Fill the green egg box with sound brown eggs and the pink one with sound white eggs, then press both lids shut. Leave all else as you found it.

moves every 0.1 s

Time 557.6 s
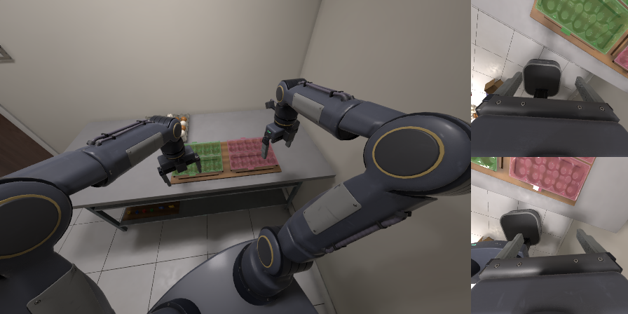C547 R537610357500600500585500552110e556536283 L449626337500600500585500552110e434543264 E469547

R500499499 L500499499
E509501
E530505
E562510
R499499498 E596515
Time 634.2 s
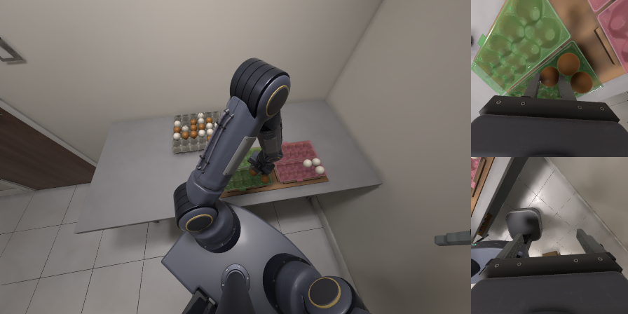C558 R631606250500600500583500444110e570532202 L521679340482598513580522444037e509548317 E535558

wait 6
L499500500
hold
hold
hold
L498491500
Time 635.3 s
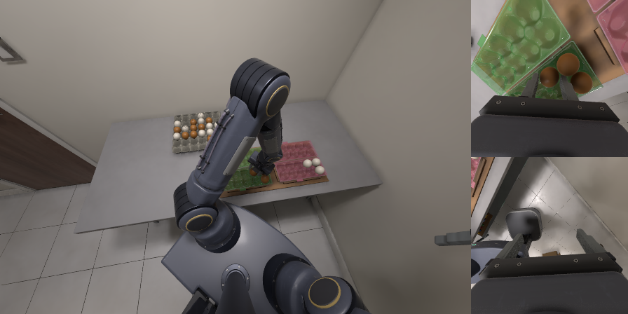C558 R631606250500600500583500444110e570532202 L521679340482598513579522443043e509548317 E535558

L497480502
L491470510500497500500
L484467521500494500500
L476476531500490500500
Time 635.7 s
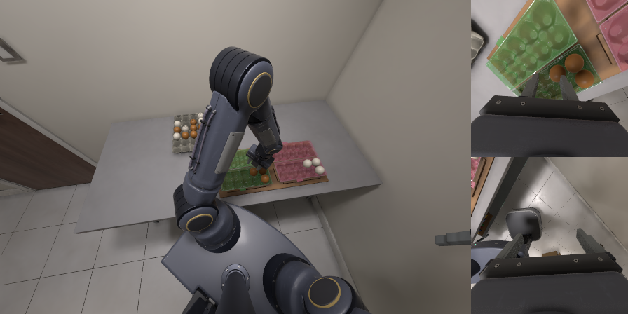C558 R631606250500600500583500444110e570532202 L518668345482598512582522447043e498542317 E535558

L471488537500487500500
L468497543500487500500
L466499545500489501500
L465499546500490501500
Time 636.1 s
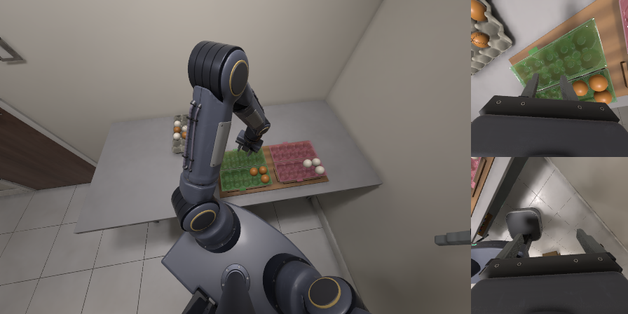C558 R631606250500600500583500444110e571532202 L505666361480598508590522461043e489543323 E535558

L466499545501490500500
L465500546501489500500
L466500546501489500500
L466500547500490500500
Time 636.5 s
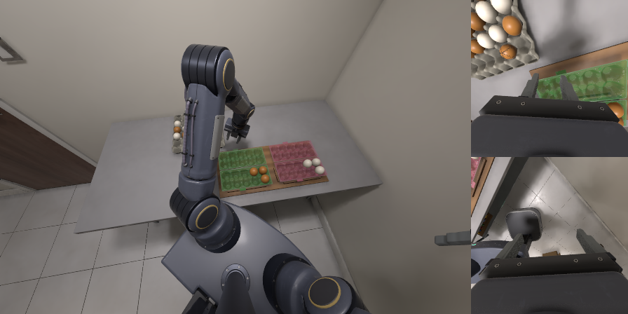C558 R631606250500600500583500444110e571532202 L491665380478597506594522476043e483548332 E535558

L466499545500490500500
L465499546500490500500
L467500545501490500500
L467500545501490500500
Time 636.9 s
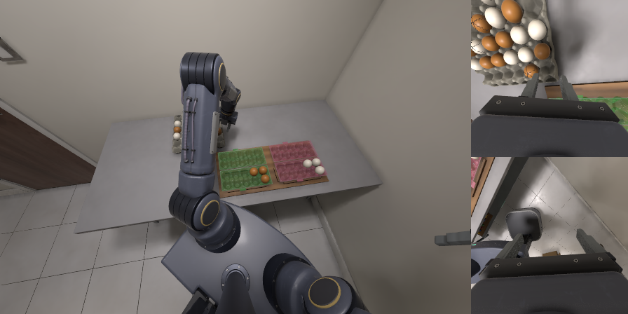C558 R631606250500600500583500444110e571532201 L477666399478598502597522489043e478556341 E535558

L466499546501490500500
L467499545500490500500
L466500545500489500500
L469504542501489500500
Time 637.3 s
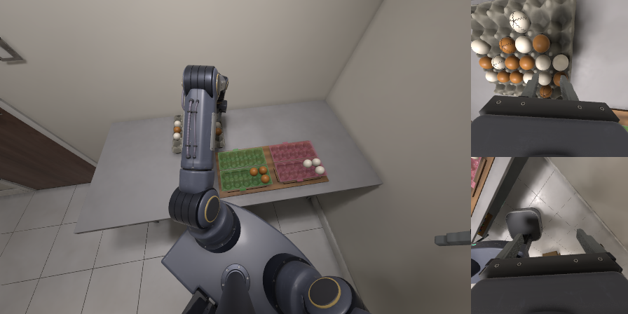C558 R631606250500600500583500444110e571532201 L463666418478598498597522504043e473569351 E535558

L472508538501489501500
L482513525501492501500
L489514514501495500500
L496509506
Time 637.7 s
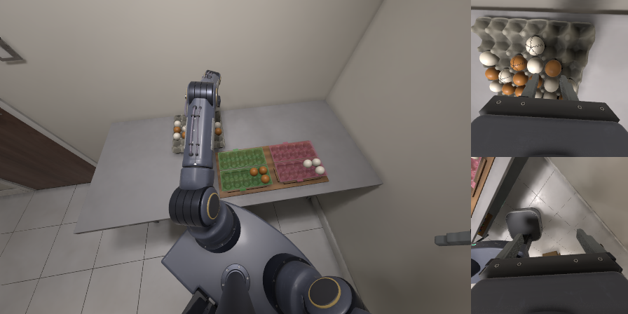C558 R631606250500600500583500444110e571532201 L454671429478597496596523516043e470585358 E535558

hold
L500499499
hold
hold
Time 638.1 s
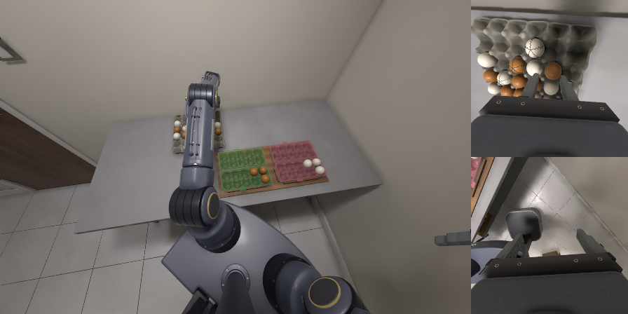C558 R631606250500600500583500444110e571532201 L454672430478597496596522516043e470586359 E535558

hold
hold
hold
L501498499
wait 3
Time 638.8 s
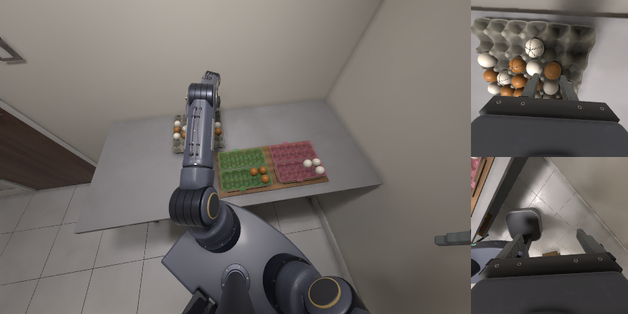C558 R631606250500600500583500444110e571532201 L454671430478597496596522516043e470586359 E535558

L499507499
L499515499
L499519499
L500517499
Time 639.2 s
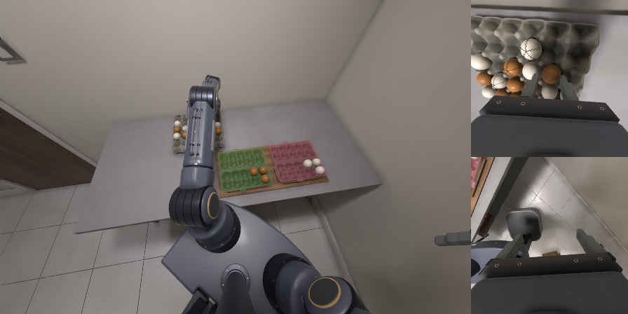C558 R631606250500600500583500444110e571532201 L454677430478597496596522516043e470589360 E535558

L500512499
L500507499
hold
hold
L500499499500500500497
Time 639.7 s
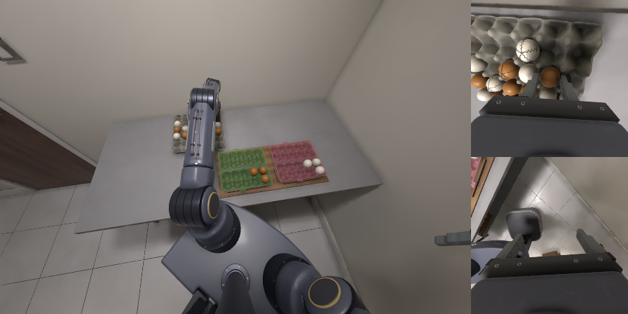C558 R631606250500600500583500444110e571532201 L454680430478597496596522516043e470591361 E535558

hold
hold
L499499499500500500497
hold
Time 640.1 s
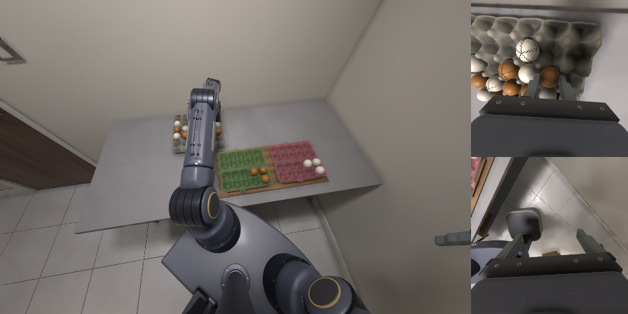C558 R631606250500600500583500444110e571532201 L454680430478597496596522516038e470591361 E535558

L499499499500500500497
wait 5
L499497499
L499493499
L500485499
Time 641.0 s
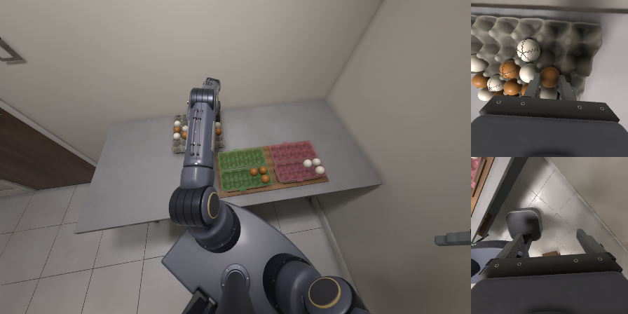C558 R631606250500600500583500444110e571532201 L454679430478597496596522516038e470591360 E535558

L501476498
L502462496500502500500
L505451492500504500500
L513456480500507500500
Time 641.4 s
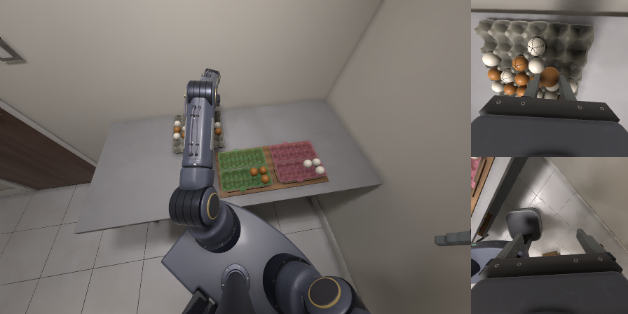C558 R631606250500600500583500444110e571532201 L455665429478597497596522514038e470580357 E535558

L522471467500510500500
L528485457500511500500
L531494451500511500500
L531500450500510500500
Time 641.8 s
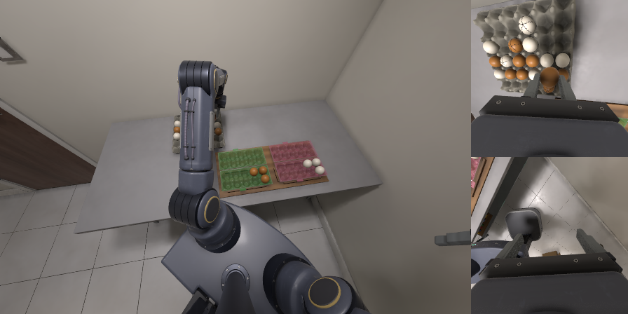C558 R631606250500600500583500444110e571532201 L465658413478597501597522500037e473560346 E535558

L532500450499510500500
L532500449499510500500
L532500449500510500500
L532501449500509500500
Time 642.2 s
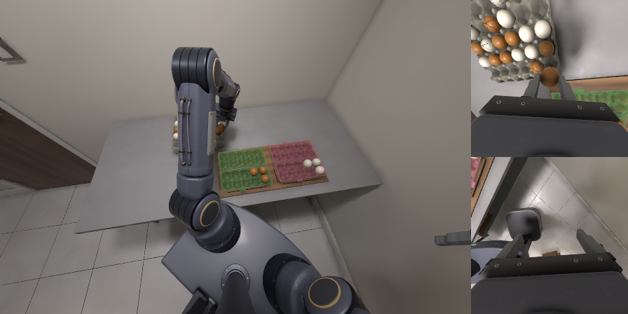C558 R631606250500600500583500444110e571532201 L479658393478597504596523485037e476549334 E535558

L532501449499509500500
L531501451499509500500
L532500450500510500500
L532500450500510500500
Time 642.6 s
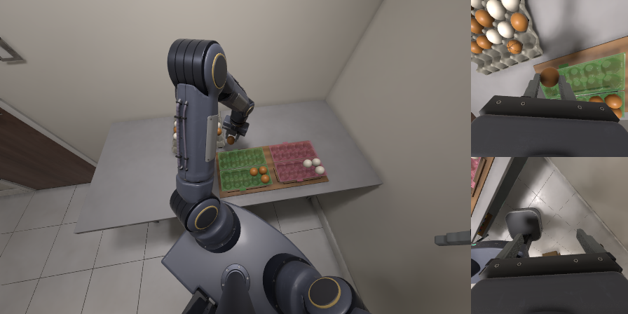C558 R631606250500600500583500444110e571532201 L493659373478597507593523472037e480542325 E535558

L532500449499510500500
L531501451499509500500
L532501451500509500500
L532501450500510500500
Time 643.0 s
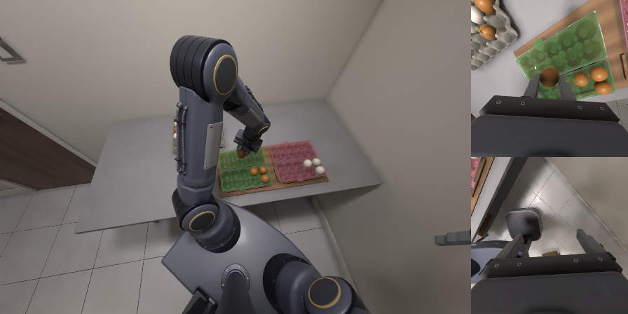C558 R631606250500600500583500444110e571532202 L507659352479597510588523460037e485538316 E535558

L531501451499510500500
L530503452499510500500
L527505457500510500500
L520509467500508499500
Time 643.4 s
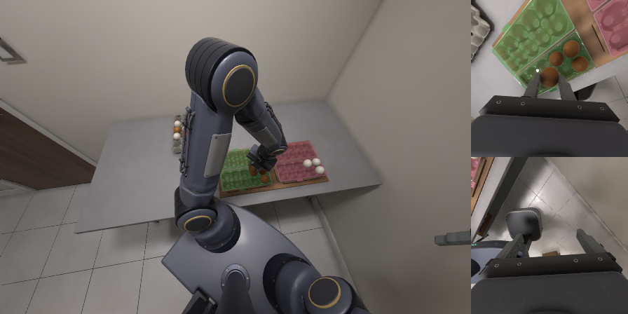C558 R631606250500600500583500444110e571532202 L519661334480597513582524447037e493537309 E535558

L512511479499505499500
L505508491
L502503497
L499500499500500500500
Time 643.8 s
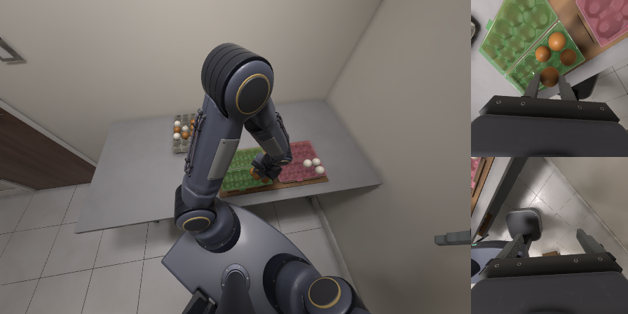C558 R631606250500600500583500444110e571532202 L523664328482597513579523444037e498538308 E535558

hold
L499500500
L499506501
L499514501
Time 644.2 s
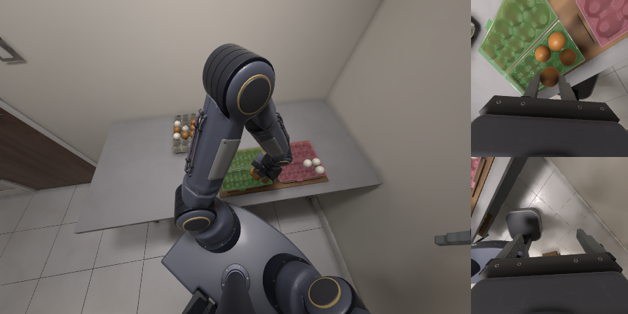C558 R631606250500600500583500444110e571532202 L523665328481597513579523443037e499539308 E535558

L499524501
L499529500
L499527500
L499520500500500499506
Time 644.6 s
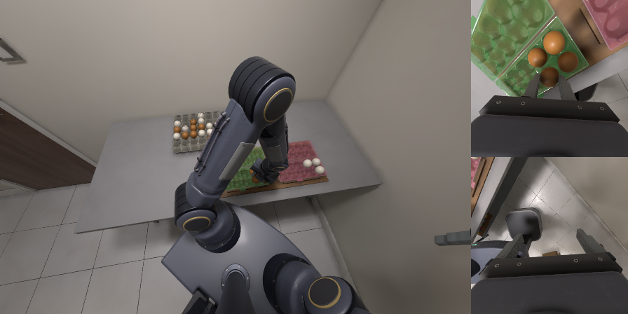C558 R631606250500600500583500444110e570532202 L523676329481597513579523444037e509545311 E535558

L498510500
L498503500
hold
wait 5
L498500500
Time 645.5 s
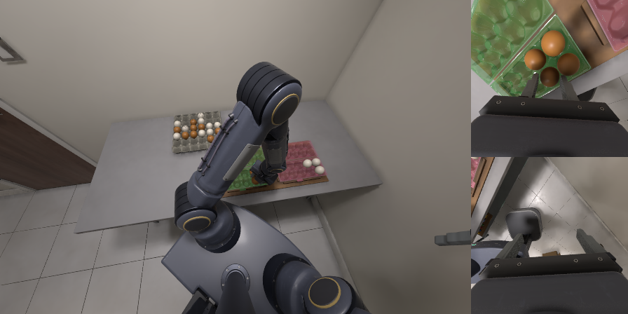C558 R631606250500600500583500444110e570532202 L523679329482597513579522443043e512547311 E535558

hold
hold
hold
L499490500
L498479501e478487501
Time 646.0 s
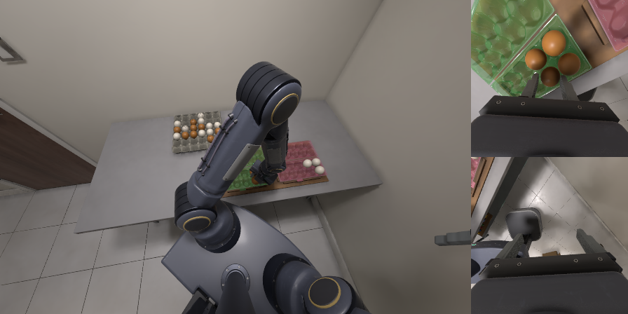C558 R631606250500600500583500444110e570532202 L522678329482597513579522443043e511546311 E535558

L490470510500498500500e464482505
L481468522500495500500
L472477533500490500500
L468489538500488500500
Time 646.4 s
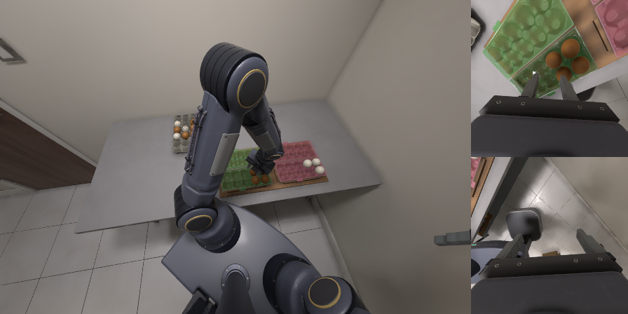C558 R631606250500600500583500444110e571532202 L516666337481598512583522449043e495540314 E535558

L465497543500488501500
L463499545500489501500
L462500546500490500500
L463499545501491500500
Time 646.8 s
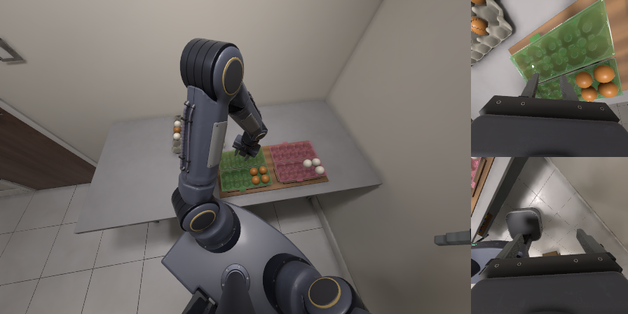C558 R631606250500600500583500444110e571532202 L501666355479597508590522463043e486541321 E535558

L463499545501491500500
L463499545501491500500
L462500546500491500500
L464500545500491500500
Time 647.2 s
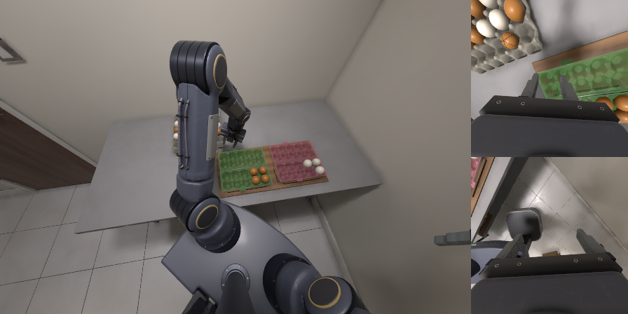C558 R631606250500600500583500444110e571532202 L486666373478597505594522475043e479545329 E535558

L463499546501491500500
L464499544501491500500
L463499545500491500500
L464500545500491500500
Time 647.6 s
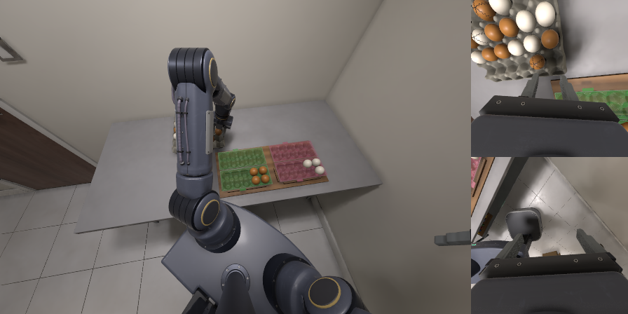C558 R631606250500600500583500444110e571532202 L471666392478598502597522488043e473552338 E535558

L463500546501490501500
L463499546501490501500
L463499545501491500500
L464500544501491500500
